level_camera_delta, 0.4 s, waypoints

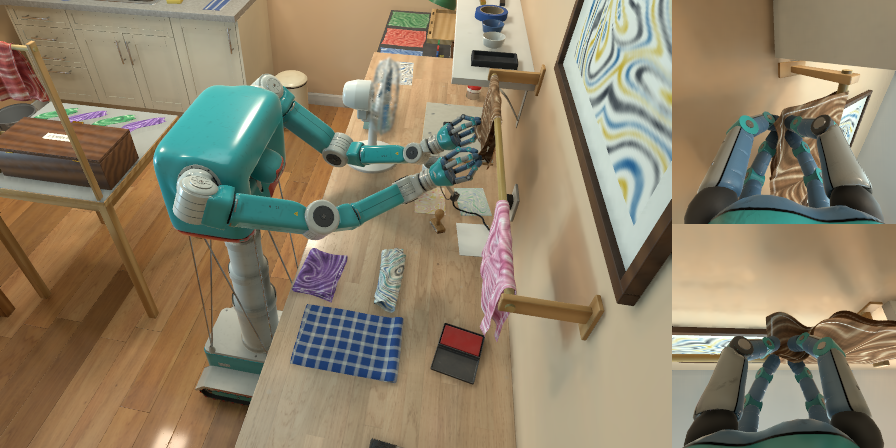R 368 751 1047, 79 -60 -11, -27 -51 82, 17, tips 0 -15 123, 15 0 123, 0 15 123, -15 0 123. L 418 762 1235, 77 -62 -16, -28 -56 78, 7, tips 0 10 122, 10 0 122, 0 -10 122, -10 0 122. Base. Camera 2011, 0 69 73, 100 1 0

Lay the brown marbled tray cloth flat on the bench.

R501501503501500500499t500501500i500500500m500499500r501500500 L500501499500500500493t500493501i495500501m500506501r506500501 B500500500
